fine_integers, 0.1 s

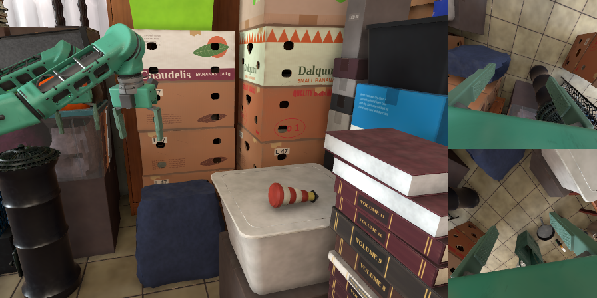R 390 -260 894, 13 7 -99, 55 -84 1, 104. L 328 59 863, 0 -10 -100, -89 46 -4, 104. Base. Camera 9 -988 1119, 66 68 -32, 72 -70 0
38968,-25995,89363,-29758,-8864,-2214,10400,32757,5866,86267,15958,-26417,1239,10400,0,0,0

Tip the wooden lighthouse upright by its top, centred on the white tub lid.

38911,-26042,89375,-29752,-8864,-2248,10400,32705,5816,86241,15956,-26421,1210,10400,-1672,-2443,1260
